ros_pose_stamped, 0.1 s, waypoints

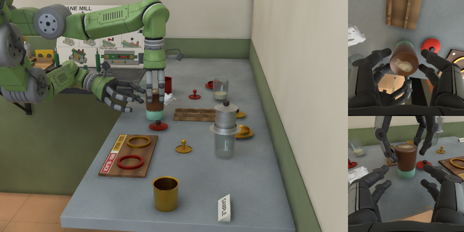R 461 48 55, 76 -60 -26, -62 -78 0, 68, tips 19 -42 147, 18 42 147, -18 41 147, -18 -42 147. L 517 0 81, 0 -1 -100, -24 -97 1, 59, tips 18 37 147, 18 -37 147, -18 -40 147, -18 37 147. Base. Camera 205 -1190 504, 28 89 -37, 95 -30 -1
right_pose: {position: {x: 0.4608, y: 0.0480, z: 0.0547}, orientation: {x: 0.749, y: -0.261, z: 0.576, w: 0.200}}
right_gripper: {position: 0.0678}
right_thumb: {thumb_x: 0.0187, thumb_y: -0.0419, thumb_z: 0.1469}
right_index: {index_x: 0.0184, index_y: 0.0419, index_z: 0.1469}
right_middle: {middle_x: -0.0184, middle_y: 0.0411, middle_z: 0.1471}
right_ring: {ring_x: -0.0184, ring_y: -0.0416, ring_z: 0.1468}
left_pose: {position: {x: 0.5171, y: -0.0002, z: 0.0812}, orientation: {x: 0.993, y: -0.119, z: -0.001, w: 0.004}}
left_gripper: {position: 0.0586}
left_thumb: {thumb_x: 0.0183, thumb_y: 0.0374, thumb_z: 0.1465}
left_index: {index_x: 0.0184, index_y: -0.0372, index_z: 0.1466}
left_middle: {middle_x: -0.0184, middle_y: -0.0401, middle_z: 0.1466}
left_ring: {ring_x: -0.0184, ring_y: 0.0370, ring_z: 0.1470}
base: {forward: 0.0000, left: 0.0000, turn_left: 0.000}

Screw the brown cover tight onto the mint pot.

right_pose: {position: {x: 0.4605, y: 0.0484, z: 0.0543}, orientation: {x: 0.748, y: -0.260, z: 0.576, w: 0.201}}
right_gripper: {position: 0.0677}
right_thumb: {thumb_x: 0.0186, thumb_y: -0.0421, thumb_z: 0.1469}
right_index: {index_x: 0.0184, index_y: 0.0423, index_z: 0.1469}
right_middle: {middle_x: -0.0184, middle_y: 0.0415, middle_z: 0.1471}
left_pose: {position: {x: 0.5160, y: 0.0021, z: 0.0841}, orientation: {x: 0.967, y: 0.253, z: -0.002, w: 0.003}}
left_gripper: {position: 0.0583}
left_thumb: {thumb_x: 0.0190, thumb_y: 0.0380, thumb_z: 0.1457}
left_index: {index_x: 0.0184, index_y: -0.0376, index_z: 0.1470}
left_middle: {middle_x: -0.0184, middle_y: -0.0365, middle_z: 0.1468}
left_ring: {ring_x: -0.0184, ring_y: 0.0367, ring_z: 0.1471}
base: {forward: -0.0002, left: -0.0001, turn_left: 0.000}
